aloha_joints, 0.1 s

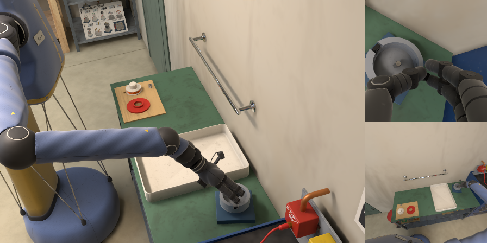R joints 79 71 -95 92 -37 -22 156, 899 -643 132, 64 -10 -76, 41 -79 45, 0, tips 0 -11 176, 15 7 177, -15 11 178. Torso joints 727. Base. Camera 784 -1606 1281, -4 77 -64, 100 -1 -7
[1.384, 1.243, -1.664, 1.613, -0.650, -0.391, 2.731, 0.00, 0.000, -0.011, 0.176, 0.015, 0.007, 0.177, -0.015, 0.011, 0.178, 0.727, 0.000, 0.000, 0.000]

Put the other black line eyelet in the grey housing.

[1.363, 1.240, -1.667, 1.610, -0.617, -0.399, 2.720, 0.00, 0.000, -0.008, 0.175, 0.015, 0.008, 0.177, -0.015, 0.006, 0.176, 0.727, 0.000, 0.000, 0.000]
